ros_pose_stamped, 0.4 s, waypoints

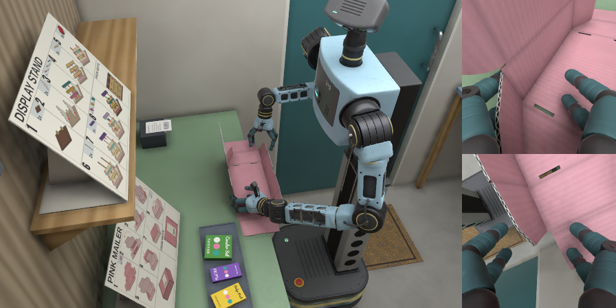R 265 -242 855, 10 24 -96, 91 -42 -1, 73, tips 19 -45 131, 19 45 131, -19 45 131, -19 -45 131. L 407 33 853, 47 -75 -46, -87 -49 -8, 61, tips 18 39 131, 19 -39 131, -19 -39 131, -19 39 131. Base. Camera 569 1006 2068, -9 -70 -70, -99 15 -2
right_pose: {position: {x: 0.2645, y: -0.2419, z: 0.8554}, orientation: {x: -0.837, y: -0.531, z: -0.111, w: 0.076}}
right_gripper: {position: 0.0733}
right_thumb: {thumb_x: 0.0190, thumb_y: -0.0447, thumb_z: 0.1312}
right_index: {index_x: 0.0186, index_y: 0.0448, index_z: 0.1309}
right_middle: {middle_x: -0.0186, middle_y: 0.0450, middle_z: 0.1309}
right_ring: {ring_x: -0.0186, ring_y: -0.0451, ring_z: 0.1311}
left_pose: {position: {x: 0.4075, y: 0.0335, z: 0.8532}, orientation: {x: 0.727, y: -0.448, z: 0.465, w: 0.232}}
left_gripper: {position: 0.0614}
left_thumb: {thumb_x: 0.0185, thumb_y: 0.0387, thumb_z: 0.1310}
left_index: {index_x: 0.0186, index_y: -0.0389, index_z: 0.1310}
left_middle: {middle_x: -0.0186, middle_y: -0.0390, middle_z: 0.1308}
left_ring: {ring_x: -0.0186, ring_y: 0.0387, ring_z: 0.1310}
base: {forward: 0.0000, left: 0.0000, turn_left: 0.000}

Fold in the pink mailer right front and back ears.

right_pose: {position: {x: 0.3019, y: -0.2414, z: 0.8556}, orientation: {x: -0.837, y: -0.531, z: -0.110, w: 0.076}}
right_gripper: {position: 0.0948}
right_thumb: {thumb_x: 0.0190, thumb_y: -0.0557, thumb_z: 0.1312}
right_index: {index_x: 0.0186, index_y: 0.0558, index_z: 0.1309}
right_middle: {middle_x: -0.0186, middle_y: 0.0560, middle_z: 0.1309}
right_ring: {ring_x: -0.0186, ring_y: -0.0561, ring_z: 0.1311}
left_pose: {position: {x: 0.4047, y: 0.0322, z: 0.8417}, orientation: {x: 0.723, y: -0.461, z: 0.468, w: 0.214}}
left_gripper: {position: 0.0580}
left_thumb: {thumb_x: 0.0185, thumb_y: 0.0380, thumb_z: 0.1310}
left_index: {index_x: 0.0186, index_y: -0.0354, index_z: 0.1312}
left_middle: {middle_x: -0.0186, middle_y: -0.0388, middle_z: 0.1318}
left_ring: {ring_x: -0.0186, ring_y: 0.0515, ring_z: 0.1313}
